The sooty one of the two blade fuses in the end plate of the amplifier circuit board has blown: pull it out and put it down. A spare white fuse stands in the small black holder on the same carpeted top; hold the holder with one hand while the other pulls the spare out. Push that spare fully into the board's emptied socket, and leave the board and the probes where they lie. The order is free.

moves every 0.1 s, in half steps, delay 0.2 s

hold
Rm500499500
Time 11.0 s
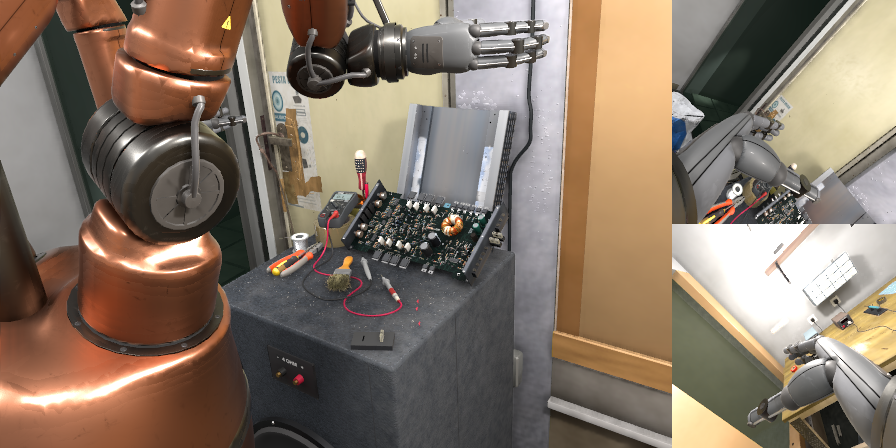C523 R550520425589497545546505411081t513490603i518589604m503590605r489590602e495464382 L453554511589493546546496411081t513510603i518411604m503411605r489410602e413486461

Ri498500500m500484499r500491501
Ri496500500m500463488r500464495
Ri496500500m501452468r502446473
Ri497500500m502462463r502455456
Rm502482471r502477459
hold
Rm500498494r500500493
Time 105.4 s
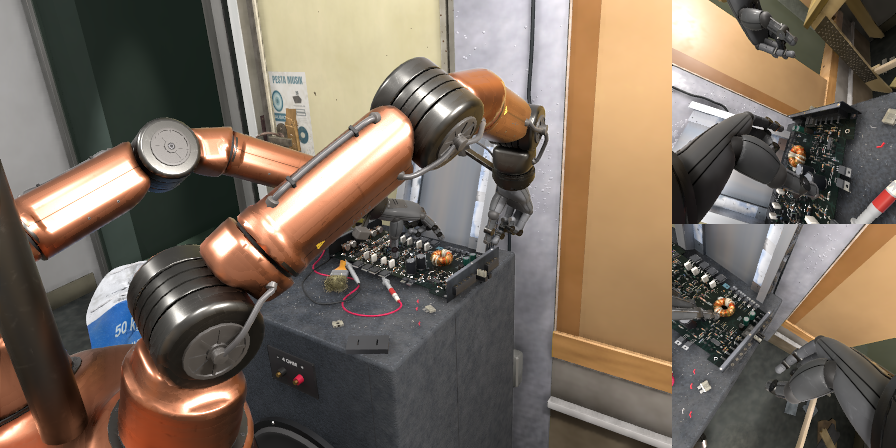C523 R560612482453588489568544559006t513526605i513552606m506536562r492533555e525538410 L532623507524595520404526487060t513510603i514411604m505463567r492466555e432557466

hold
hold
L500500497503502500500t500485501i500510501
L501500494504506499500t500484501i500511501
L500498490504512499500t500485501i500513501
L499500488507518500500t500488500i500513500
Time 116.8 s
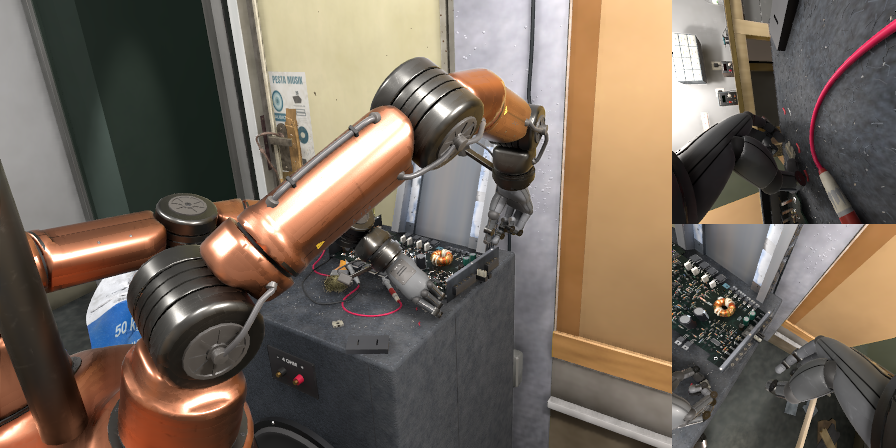C523 R560612482453588489568544559006t513526605i513552606m506536562r492534555e525538410 L535645482556580522463500593017t514482590i514440591m505463563r492466556e435588465

hold
L499500498
hold
hold
L496500501
L493500500
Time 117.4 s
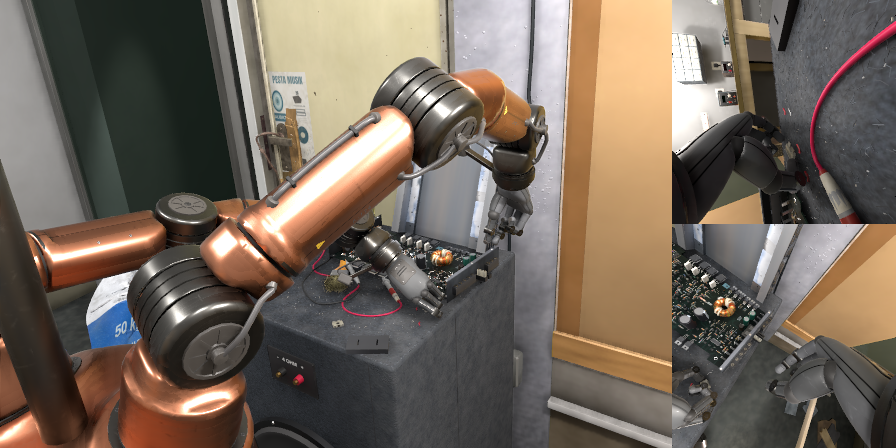C523 R560612482453588489568544559006t513526605i513552606m506536562r492534555e525538410 L535645481556580522463500593018t514482590i514439591m505463563r492466556e435588466

L493500500
Li500501500
hold
hold
Lt501495500i501505500
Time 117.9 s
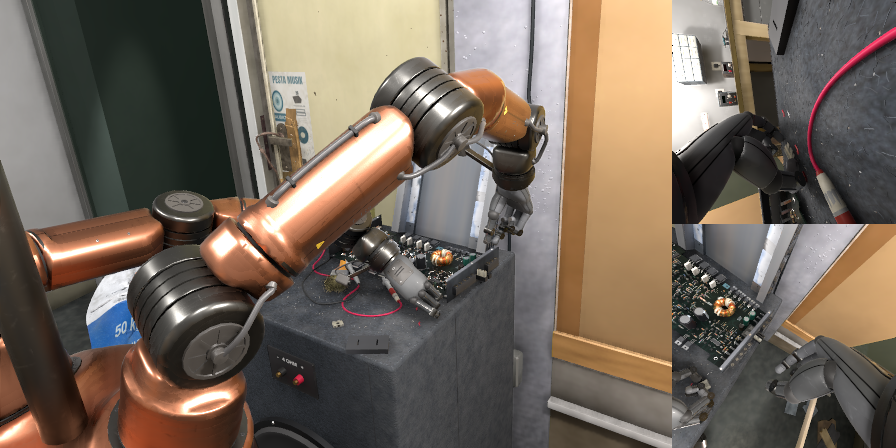C523 R560612482453588489568544559006t513526605i513552606m506536562r492533555e525538410 L533645481556580522463500593018t514482590i514440591m505463563r492466556e433587467

hold
Li501505500
Li500505500
hold
Lt500503500i501505500
Lt500504500i501505500
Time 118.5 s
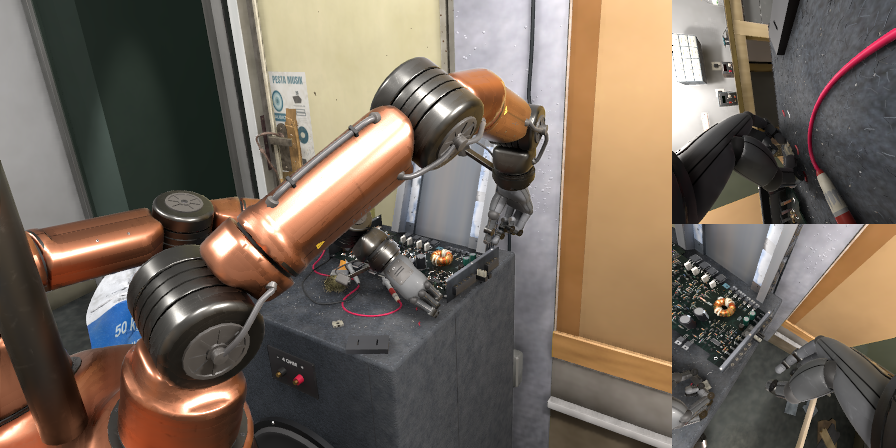C523 R560612482453588489568544559006t513526605i513552606m506536562r492534555e525538410 L533645481556580522463500593010t514477590i515445591m505463563r492466556e433587467

hold
L500502500i500505500
Li500504500
L500500500i500504500
Lt500499500i500500501
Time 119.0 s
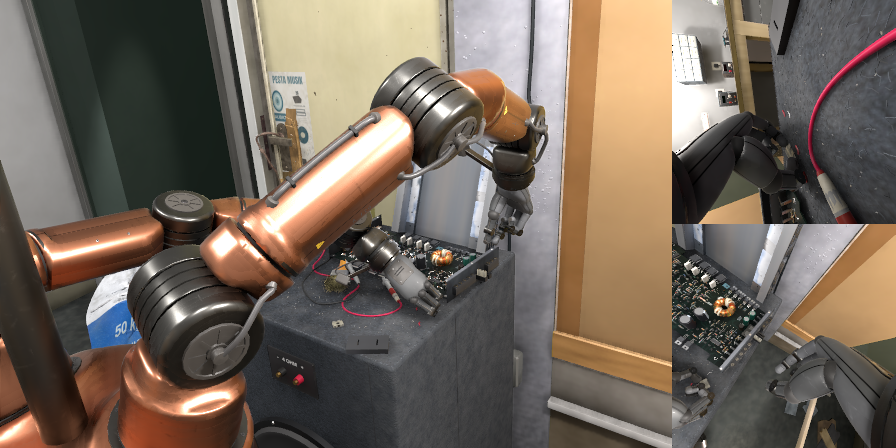C523 R560612482453588489568544559006t513526605i513552606m506536562r492533555e525538410 L534645481556580522463500593011t514481590i515452591m505463563r492466556e433587467

Lt500496499i500501499m500500499r500500499
Lt500495499i500502498m500500497r500500497
L500502500t500495499i501504498
Lm500500497
Lt500498499m500500497r500500498
Lr500500498
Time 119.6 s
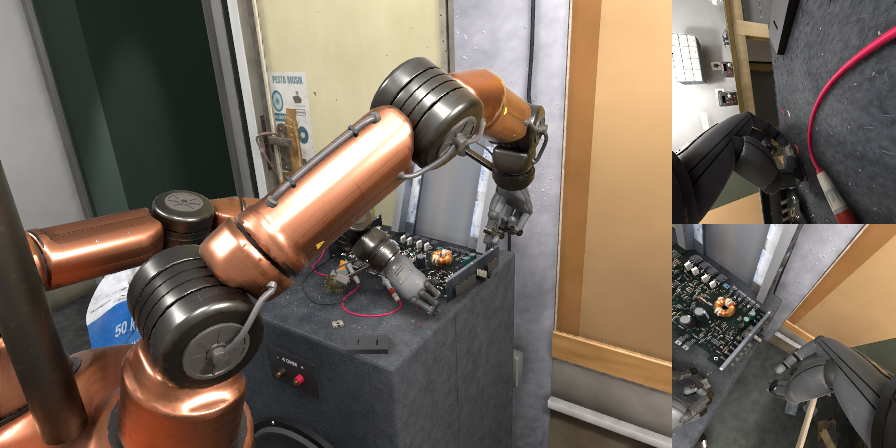C523 R560612482453588489568544559006t513526605i513552606m506536562r492534555e525538410 L533645482556580522463500593008t514477591i515450592m505463560r492466553e433587467

L500502497
L500500497m500500497r500500498
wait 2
L500494500m500500498r500499498
L500488500
L496486501t500499499
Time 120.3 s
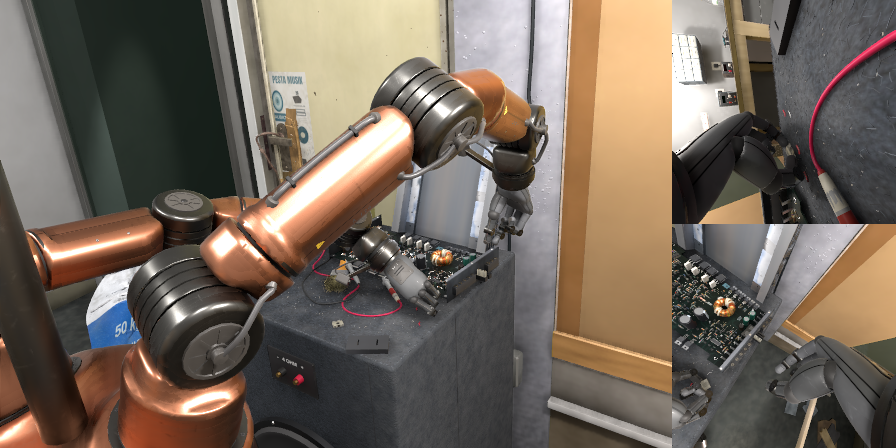C523 R560612482453588489568544559006t513526605i513552606m506536562r492534555e525538410 L533645481556580522463500593008t514477591i515450592m506463555r492466550e433587467

L493486500t500500499i500503498m500500501r500499500
L488488501m500500502r500500501
L485490504r500500502
L488496501t500498500i500502500m500500502
Lt500498500
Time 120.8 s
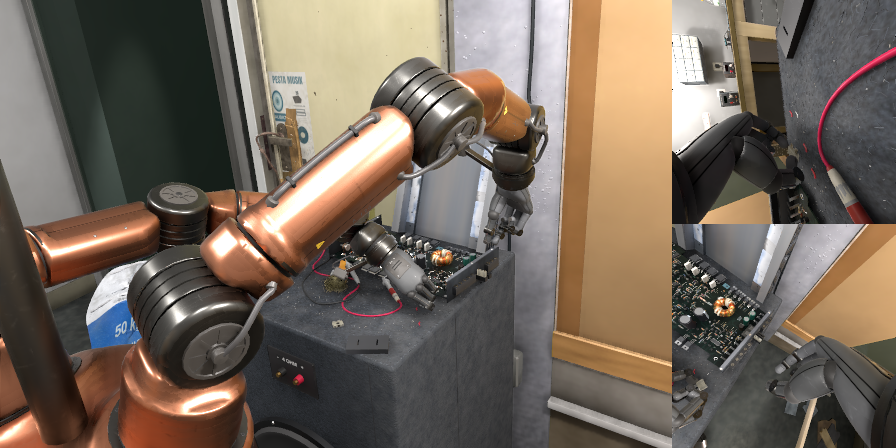C523 R560612482453588489568544559006t513526605i513552606m506536562r492534555e525538410 L532641482556580522463500593007t514478590i516453590m506463555r492465549e429584471

Lt500496501i500503502m500500507r500501506
Lt500495500i500503501r500501505
L500498500t500495500i500503500
Lt500495500
Rt500499500i500501500 Lt500498500i500497500
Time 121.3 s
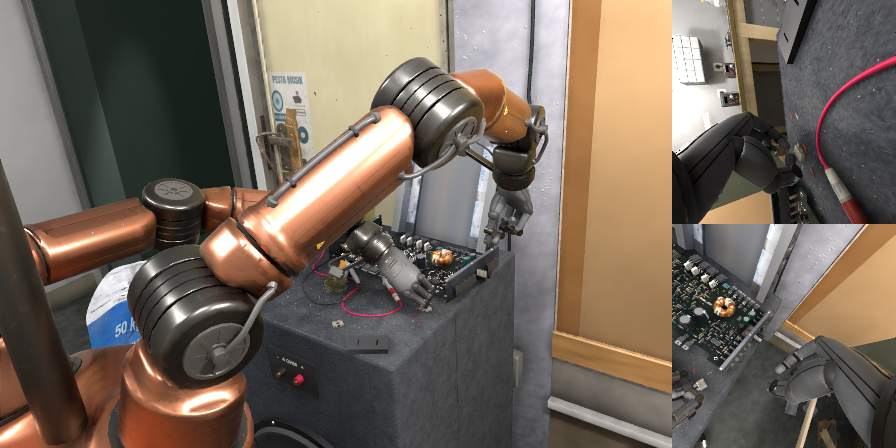C523 R560612482453588489568544559006t513526605i513552606m506536562r492533555e525538410 L531641482556580522463500593001t514473591i516456592m506463562r492466555e429583472

Rt500492500i499508500 L497494500t500510501i498483500
R497500500502496499500 L494486502i498483500
R493500500503492498500 L486472505
R490500500503490498500 L480460507500498500500t499504499
R486502501505486496500 L471458514496490501500
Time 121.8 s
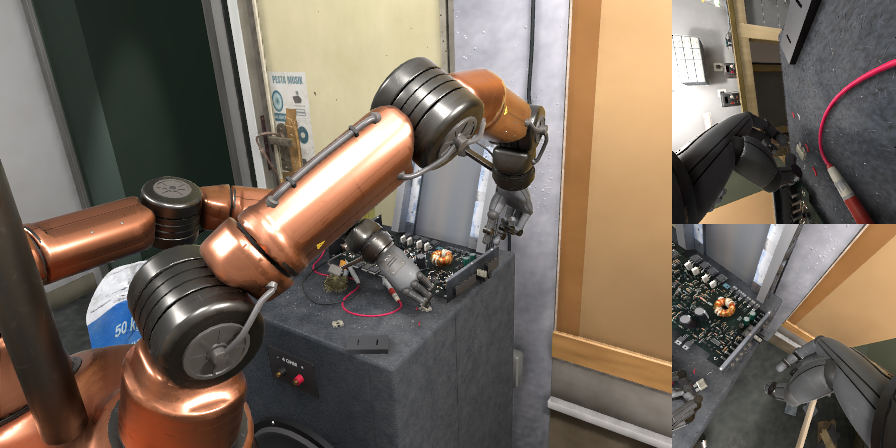C523 R559612482454588489567543560015t512520605i512559606m506536562r492534555e525538409 L530639482556580522463500593014t514479591i514443592m506463563r492466555e427581473

R484504502506482495500 L460466520493480500500
R481504502506478495500 L452476526490472500500t500501500
R481502502507478492500 L448482531488468501500
R481502502508478494500 L448484531487468502500
R481504502508478494500 L448486531487468502500
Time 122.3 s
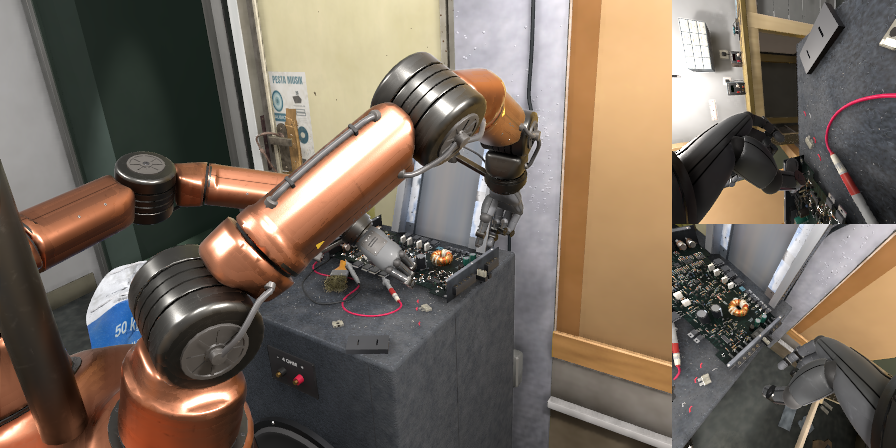C523 R556613482458590486559538571017t512518605i512560606m506536562r492534555e525537407 L521631487553581526451504587017t513481590i514440591m506463563r492466555e416572480

R482504499506478495500 L448486531487466502500
R482504499506478495500 L450484533488466501500
R481504502508478494500 L453486530488468501500
R481504502508478494500 L456488525487468500500
R480506500508478494500 L466490521486466501500
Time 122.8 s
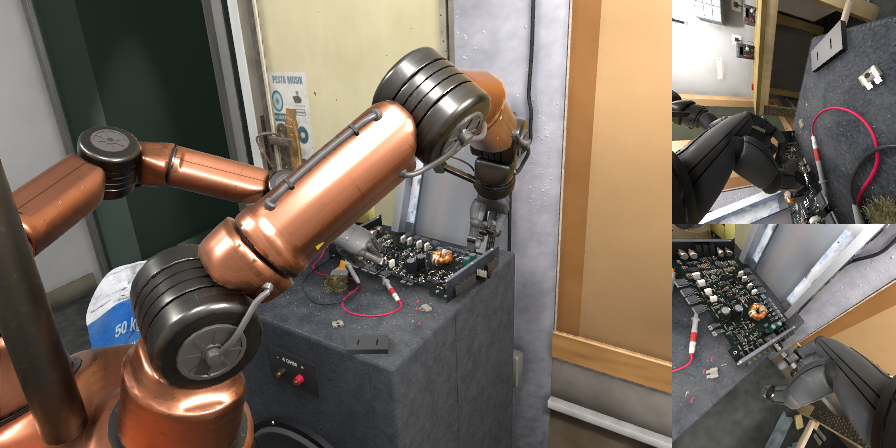C523 R551614483467593485544529585017t512518605i512560606m506536562r492534555e525535403 L506627496541586531425513565018t514482591i514440591m506463563r492466555e400559485

R480506500508480494500 L474494515487466502500
R483506500506480495500 L484498509487468502500
R483508500505478494500 L491500504488468501500
R481510502507478492500 L494500502488466501500
R480508500508478494500 L496500501488466501500
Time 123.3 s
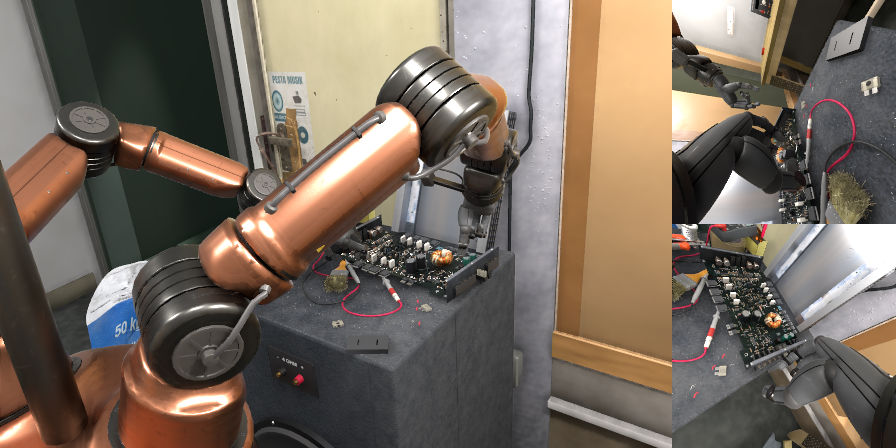C523 R546616483476596486527521594017t512518605i512560606m506536562r492533555e526535401 L498626501531590531409518537018t514482591i514440591m506463563r492466555e398549482

R480508500506478495500 L496500501487466502500
R482510499506478495500 L496502501487466502500
R481508502508478494500 L497500502490468503500
R482508499508478494500 L494502502490468503500
R480510500506478495500 L494500502488466501500
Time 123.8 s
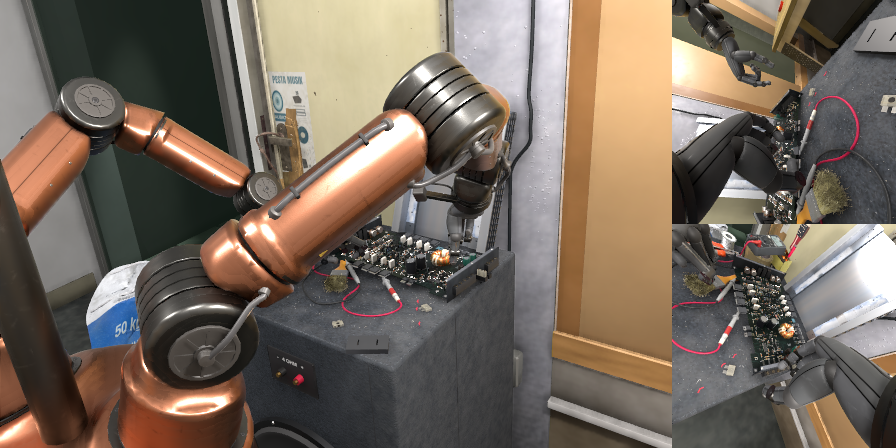C523 R542619483483598487510514598017t512518605i512560606m506536562r492534555e528537399 L497626501521593529402520508018t514482591i514440591m506463563r492466555e404541476

R480510500506478495500 L494502502488466501500
R483510500508478494500 L495502504487466502500
R483508500508478494500 L497500502487466502500
R482510499506480495500 L497500502488466501500
R480510500506478495500 L494502502488468501500
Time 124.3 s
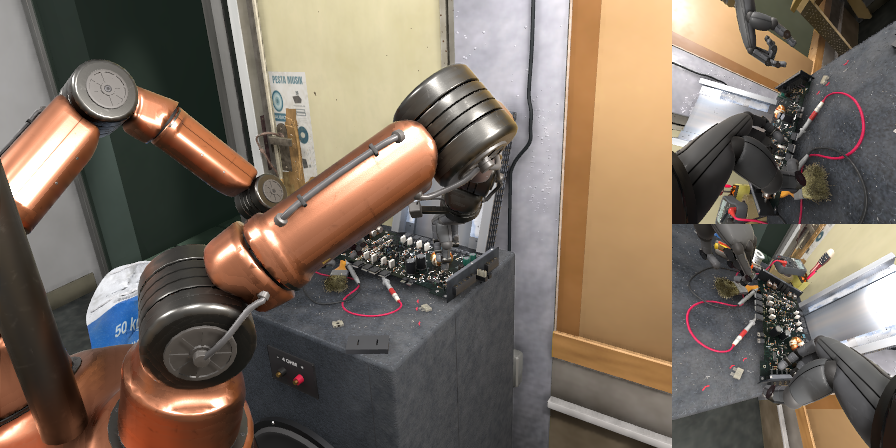C523 R537622483492599492488507599017t512518605i512560606m506536562r492534555e531540396 L495627502510597522405516472018t514482591i514440591m506463563r492466555e416533465

R480510500508478494500 L492502503488468501500
R483508500508478494500 L494502502487466502500
R484514499506482495500 L496502501487466502500
R486524498505484496500 L494502502488466501500
R488536501503488498500 L494502505490468503500
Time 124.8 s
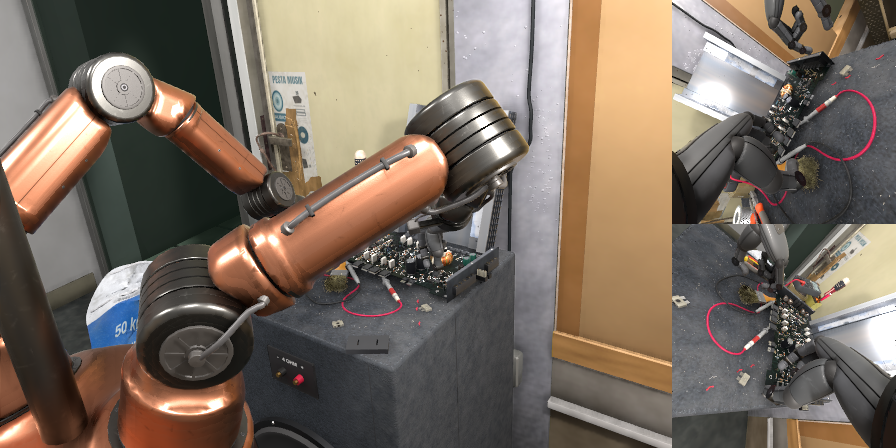C523 R532624484498600498469501595017t512518605i512560606m506536562r492533555e533544394 L493628502504599512418510443018t514482591i514440591m506463563r492466555e426530454

R493546500502494499500 L495502504490468503500
R497548500502498499500 L496500501490472503500
R500544500 L496498501491476502500
R500532500 L497500502494484499500
R500520500e506518501 L498500501497490500500
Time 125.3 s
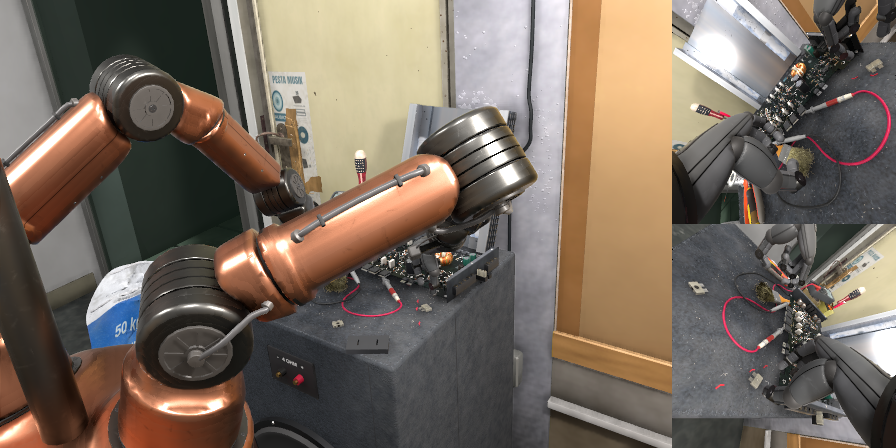C523 R530635484500600500462500593017t512518605i512560606m506536562r492534555e535552396 L492628503500600502437502422018t514482591i514440591m506463563r492466555e439532438

R499510498 L498498501498494501500
hold
hold
hold
hold
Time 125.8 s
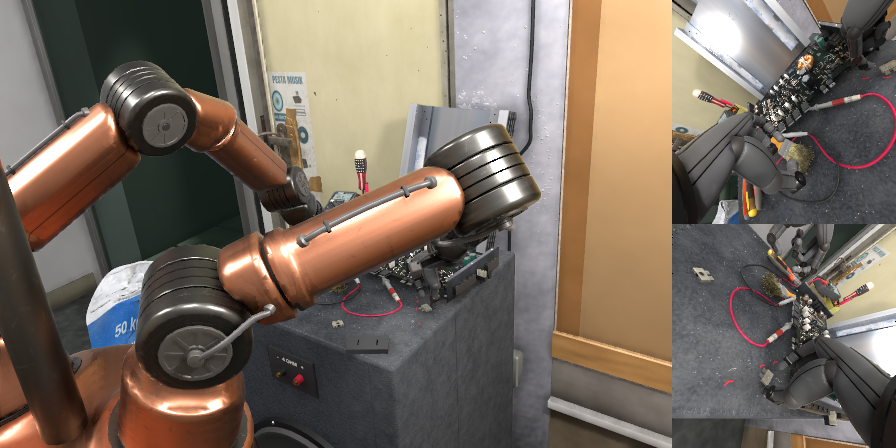C523 R530639484500600500462499593017t512518605i512560606m506536562r492533555e536554396 L492628503500600500443500418018t514482591i514440591m506463563r492466555e442534435

L499500498
L497502500
hold
hold
hold
R498500501
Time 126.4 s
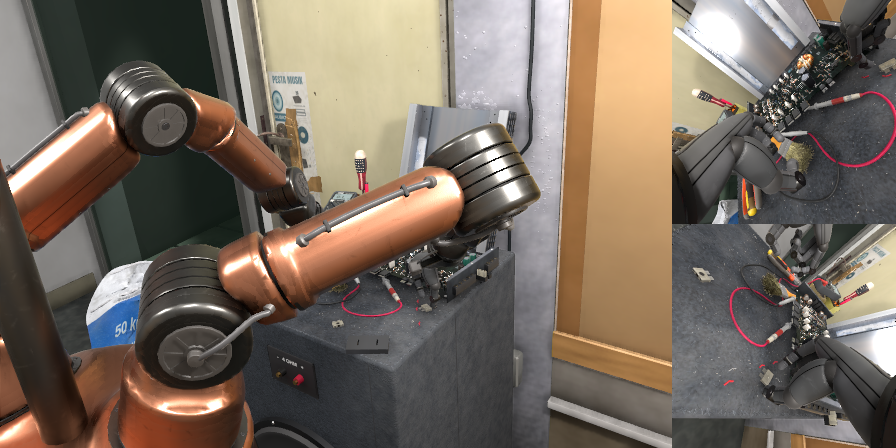C523 R530639484500600500462500593017t512518605i512560606m506536562r492534555e536554396 L491629503500600500443500418018t514482591i514440591m506463563r492466555e441534436

R498504504499498498500
R498508504
R498510504
R500508503
R500508500
R500506500
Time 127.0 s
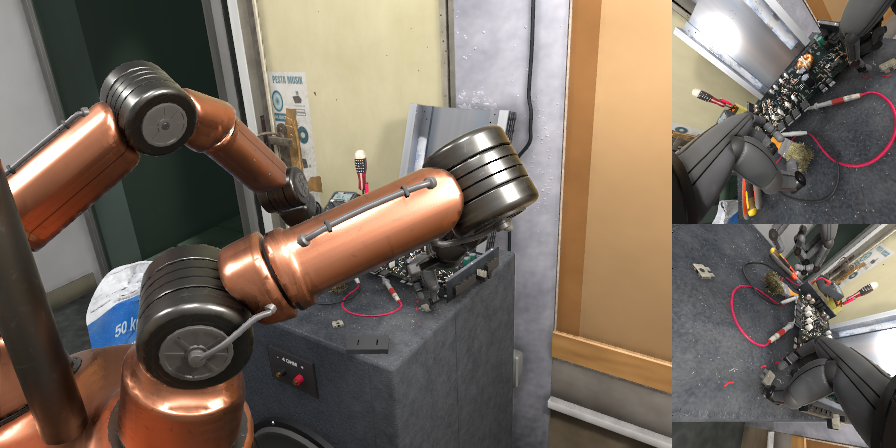C523 R530641485500600500462500592017t512518605i512560606m506536562r492534555e536555397 L492629503500600500443500418018t514482591i514440591m506463563r492466555e441534436

R500506500
R500506500
R500498500
Ri500501500
R500500500
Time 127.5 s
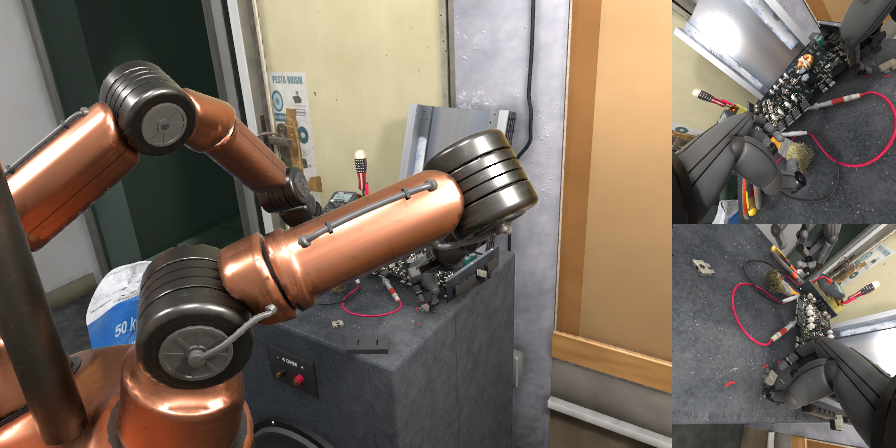C523 R530642485500600500462500592017t512518605i512560606m506536562r492534555e536556398 L491629503500600500443500418018t514482591i514440591m506463563r492466555e441534436

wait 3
Rt500506500i500494500
hold
Ri500494500
R500500497t500505500i501493500
Rt500504500
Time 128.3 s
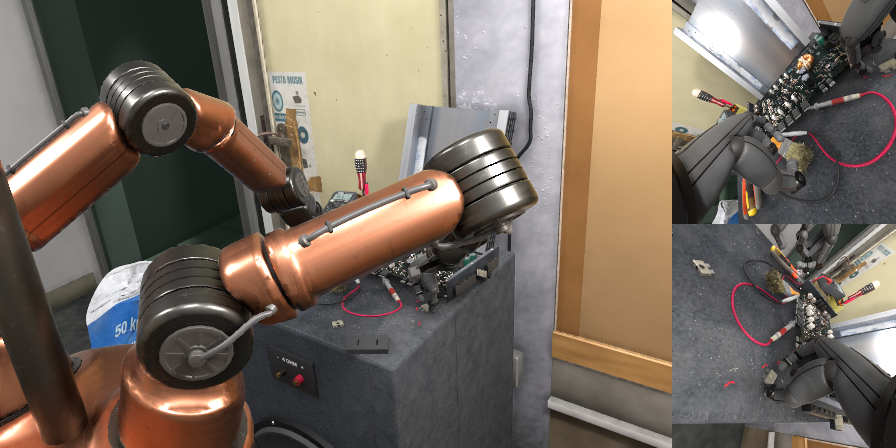C523 R530642485500600500462500592011t512523605i512556606m506536562r492534555e536556398 L491629503500600500443500418018t514482591i514440591m506463563r492466555e441534436

Rt500503499i500495499
R500500500t501504499i501494498m500500498r500501498
Rt500506498i501493498m500500497r500500498
Rr500500497
Ri501495499m500500497
Rt501505499r500500498
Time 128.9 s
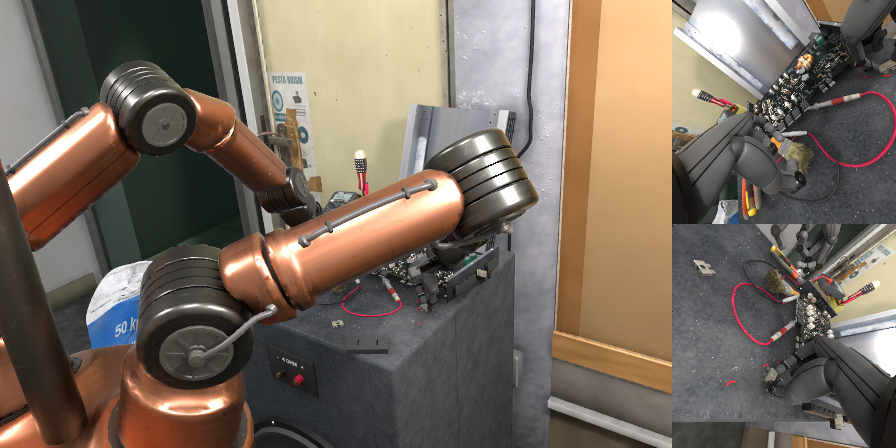C523 R530642484500600500462500592006t513526604i513551605m506537560r492534554e536556397 L492629503500600500443500418018t514482591i514440591m506463563r492466555e441534436

hold
R499502498500504500500r500501499
R499502498500506500500
R498502497500512500500
R495502496500520500500
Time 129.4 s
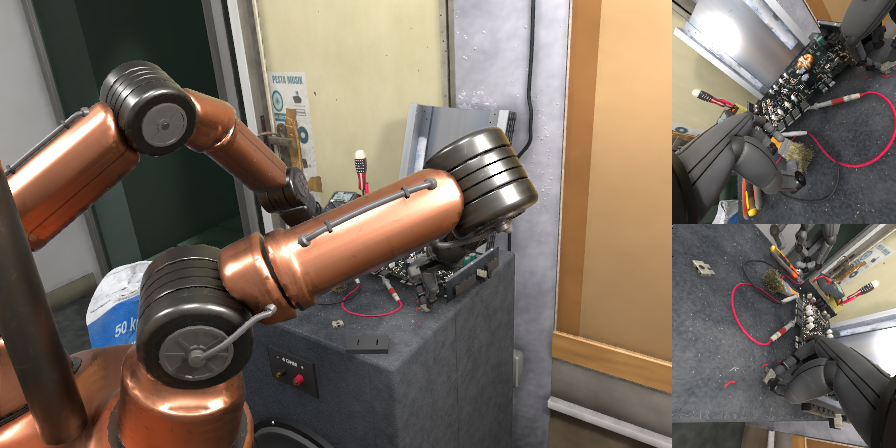C523 R530642484500600500463500593001t512529604i514549605m506537558r492534552e536555398 L492629503500600500443500418018t514482591i514440591m506463563r492466555e441534436

R492502496500526500500
R494502495500532500500
R492504493500534500500i500497499
R492504493500536500500
R492504493498536501500
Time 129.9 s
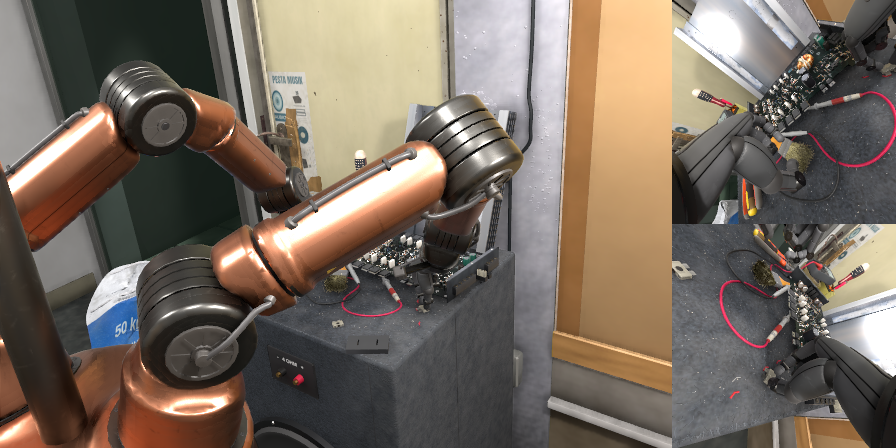C523 R529642484501600500485500599000t513530603i514548605m506537558r492535551e530543404 L491629503500600500443500418018t514482591i514440591m506463563r492466555e441534436

R494504492498536501500
R494504492500536500500
R494504492500536500500
R494504492500536500500
R494502492500536500500
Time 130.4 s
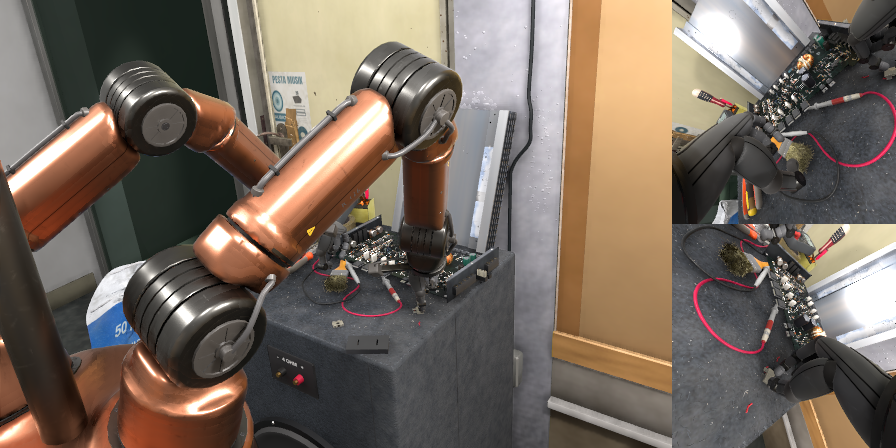C523 R528642482500600500514500599000t513530604i514547604m506537558r492535551e518533415 L491629503500600500443500418018t514482591i514440591m506463563r492466555e441534436

R492502493500536500500
R492502493500536500500
R494502495499530498500
R496502495499524498500
R498502497500516500500
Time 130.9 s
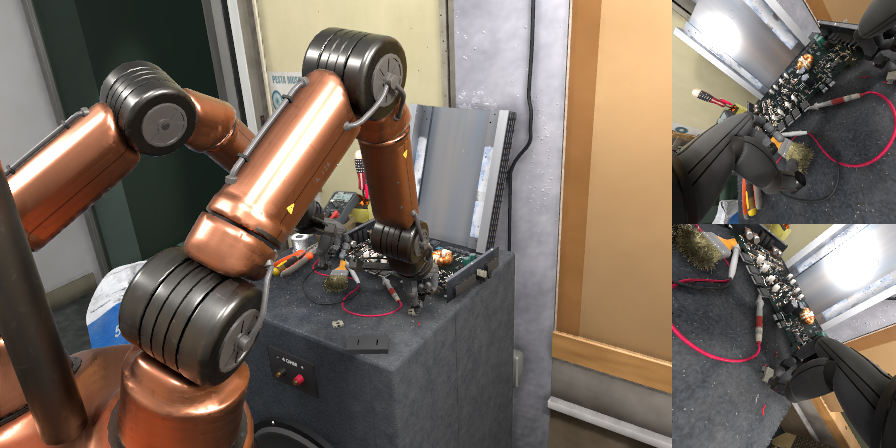C523 R526642480500600500548500588000t513532603i514547604m506536558r492535551e503527427 L491629503500600500443500418018t514482591i514440591m506463563r492466555e441534436

R498502497500510500500
hold
hold
hold
Ri500501500
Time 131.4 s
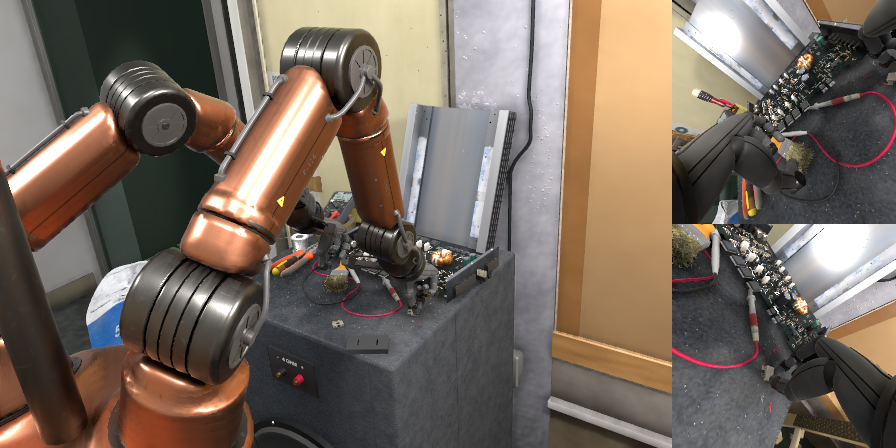C523 R526642480500600500557500582000t513533603i514546604m506536558r492535551e500527429 L491629503500600500443500418018t514482591i514440591m506463563r492466555e441534436

Le493496508
hold
Le490494513
hold
L498500501e491496512
Le491496512
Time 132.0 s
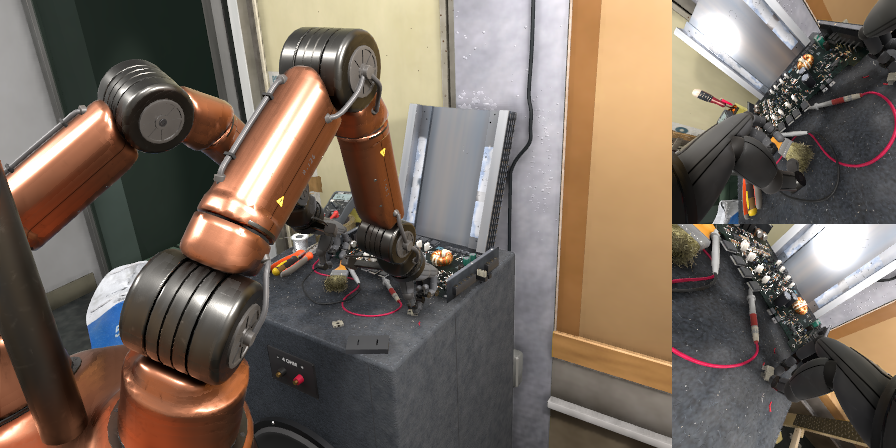C523 R526642480500600500557500582000t513533603i514547604m506537558r492535551e500527429 L492629503500600500443500418018t514482591i514440591m506463563r492466555e440533438

R498500501
Le495498506
R500498500 L500498500
R500492500 L498494501
R504488499 L497490502e492492503
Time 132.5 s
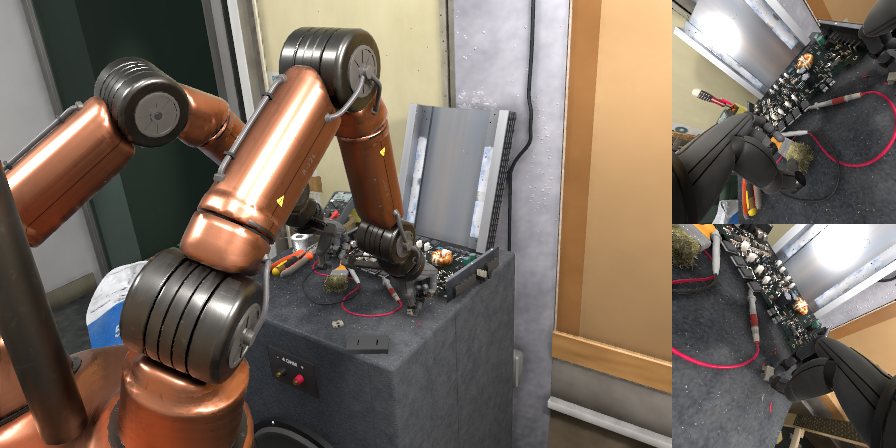C523 R526642480500600500557500582000t513532603i514547604m506537558r492535551e500527429 L492629503500600500443500418018t514482591i514440591m506463563r492466555e438532440

R512486496t499496501i499504501m499500505r500499504 L496484505e491490504
R523482490 L496482505e492492503
R523482490501498502500 L500488503e496494501
Rt500499501 Le498498501
L500498500
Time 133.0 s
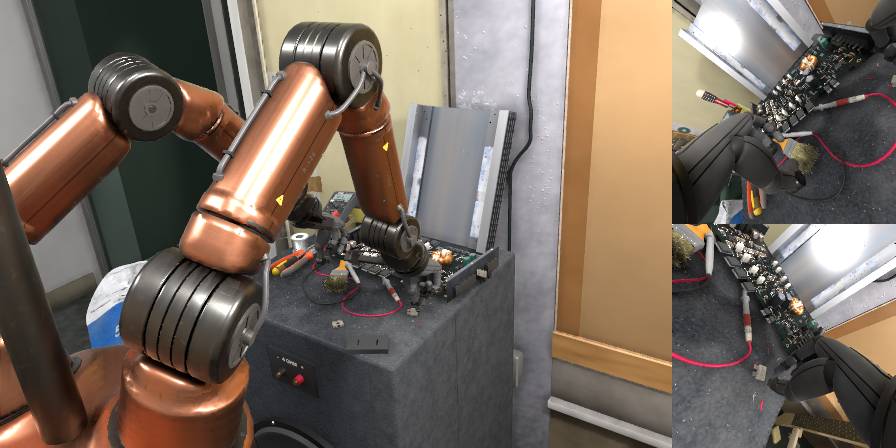C523 R529639478500600500557500582002t513529604i513550605m505536562r492534555e502524425 L491625504500600500443500418018t514482591i514440591m506463563r492466555e436530441

hold
hold
hold
R508496497t500497500i500502500
R515492494
R530486487 L506500495500498500500
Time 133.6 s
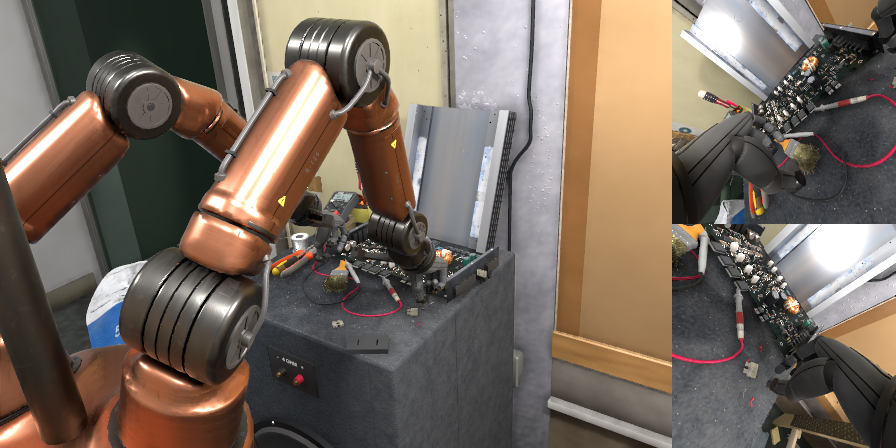C523 R530638478500600500556500583003t513528605i513551605m505536563r492534555e502524424 L491625504500600500443500418018t514482591i514440591m506463563r492466555e436530441

R541484484503496500500t500499500 L513502490500494500500
R541484482510486503500 L526504481500490500500
R537486480515480504500 L540506473500486500500
R534488479520476503500 L552508463501482502500
R531490482521474504500 L558510461501480502500
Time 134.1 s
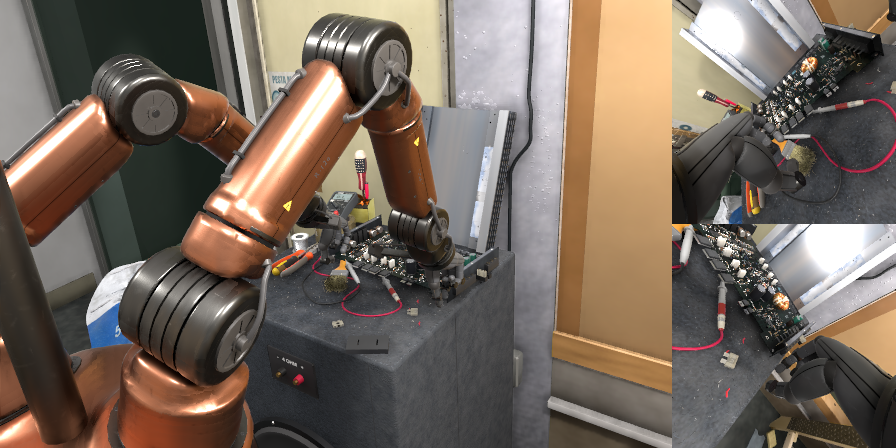C523 R538635475498600505550497586006t513525605i513552605m505537563r492534555e514525411 L495626501500600499447500415018t514482591i514440591m506463563r492466555e442533434

R530490483519476506500 L560510460502478499500
R525494484518476504500 L557510460502478499500
R520496487518476504500 L553510460500480500500
R519498488515480504500 L548510467500484500500
R524492489514486502500e544628379 L541508472500486500500
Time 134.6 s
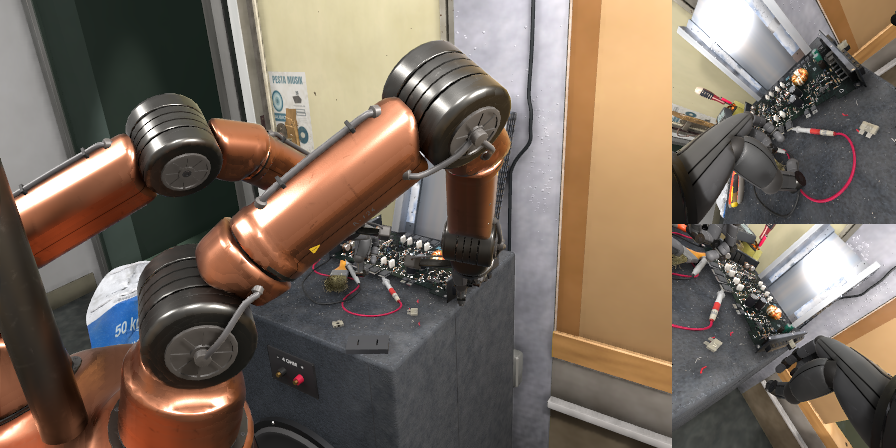C523 R545632471492598520530483594006t513525605i513552605m505537563r492534555e532540383 L510629491500600500465500406018t514482591i514440591m506463563r492466555e453547418

R524488489513486500500e529648388 L538506474500486500500
R532486483516484501500e512664406 L541514472502484499500
R534486482520476503500e496660431 L544526469502484499500
R536486481524472505500e486644461 L535536476500488500500
R532488483524470505500e483622490 L516546488
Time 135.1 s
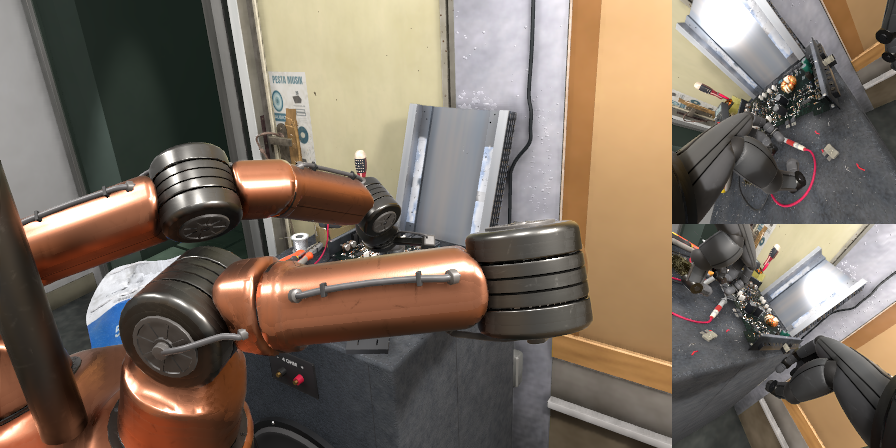C523 R552630468486594531516471594006t513525605i513552605m505537563r492534555e538578357 L522632483500600500478500402018t514482591i514440591m506463563r492466555e458561414

R531488484522470503500e486592511 L503538498500498500500
R532490483522472503500e490570527 L498528501
R532492483521472504500 L500516503
R531490484521472504500
R526490485520474503500 L500500500
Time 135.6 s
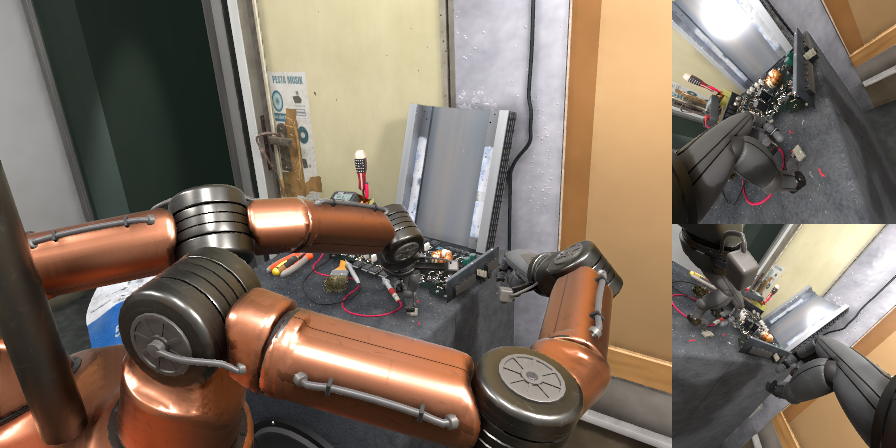C523 R561627463472585545493452587006t513525605i513552605m505537563r492534555e535601360 L525642480500600500483500401018t514482591i514440591m506463563r492466555e459570416

R523492488516478501500
R517496492511484502500
R509498496507490502500
R505498496
hold
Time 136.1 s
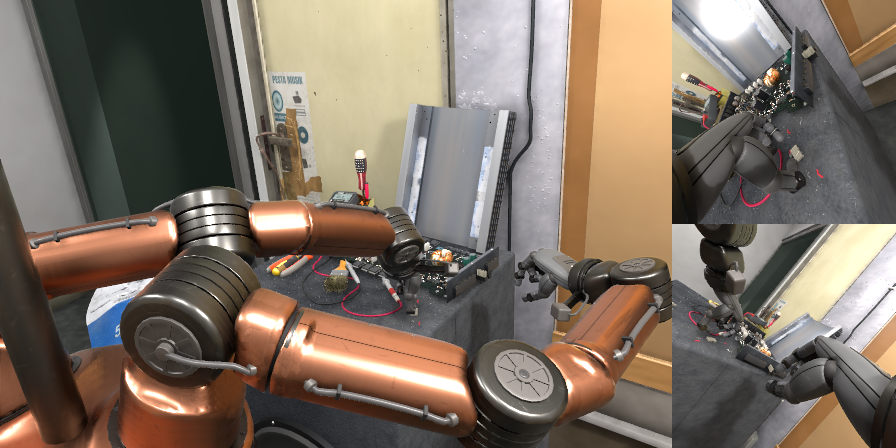C523 R567625460461577550478439576006t513525605i513552605m505537563r492534555e536603371 L525642480500600500483500402018t514482591i514440591m506463563r492466555e459570416

R500498500
hold
hold
L499502498
L499508498
L499510498
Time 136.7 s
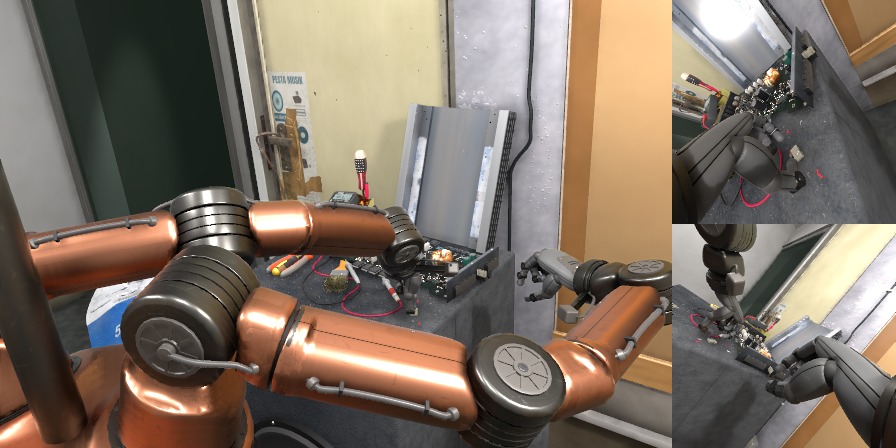C523 R568624460460577550478439576006t513525605i513552605m505537563r492534555e536603371 L525642480500600500483500402018t514482591i514440591m506463563r492466555e459570416

L498510501
L500510500
L500508500
L500506500
L500506500
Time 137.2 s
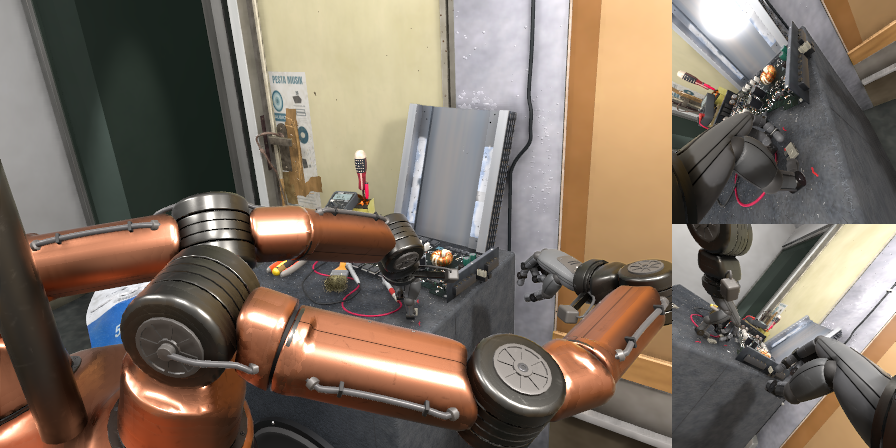C523 R568624460460577550478439576006t513525605i513552605m505537563r492534555e536603371 L525645480500600500483500402018t514482591i514440591m506463563r492466555e459572416

L500506500
L498506501
L498506501
L497508500
L500498500
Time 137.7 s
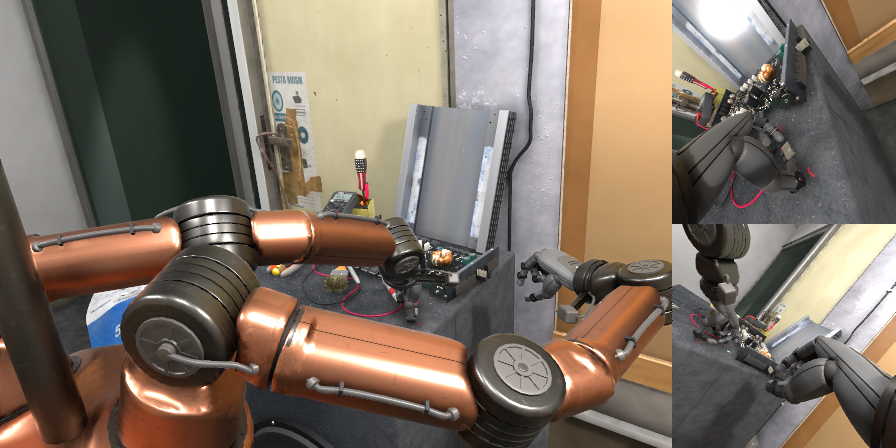C523 R568624460460577550478439576006t513525605i513552605m505537563r492534555e536603371 L525646480500600500483500402018t514482591i514440591m506463563r492466555e459573416

hold
Li500499501
L497500500
hold
hold
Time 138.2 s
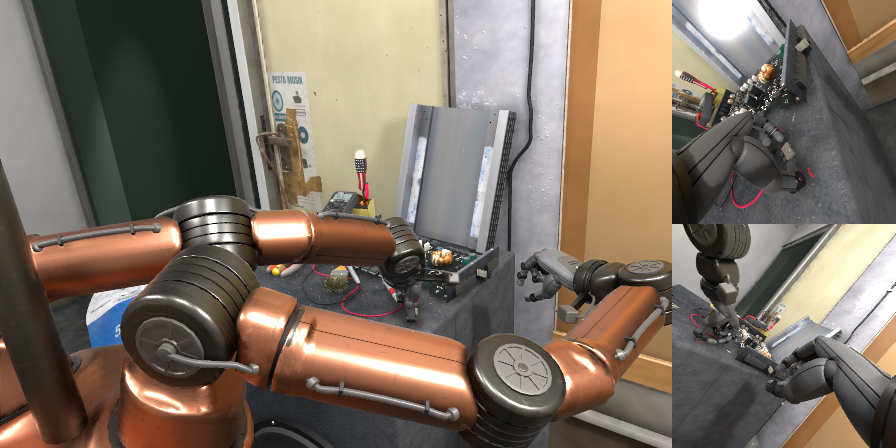C523 R568624460460577550478439576006t513525605i513552605m505537563r492534555e536603371 L525646480500600500483500402018t514482591i514440591m506463563r492466555e459573416

hold
Li499500500
L499502498
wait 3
Lt501495500i501505501
L500502500504500499500
hold
L500502497503500500500i500505500
Li500505500
